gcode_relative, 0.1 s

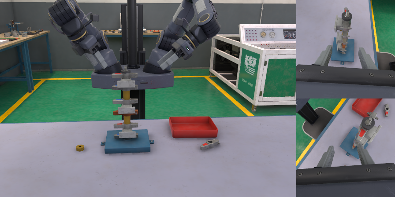R 567 -129 342, -35 44 -83, 77 64 2, 55. L 565 113 338, 2 -77 -64, -100 -3 0, 62. Base. Camera 1557 -2 548, -94 6 -33, 6 100 0

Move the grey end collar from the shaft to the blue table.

T1 G91 G1 X0.0 Y10.0 Z-0.9 A1.4 B0.8 C-3.3 S54.9
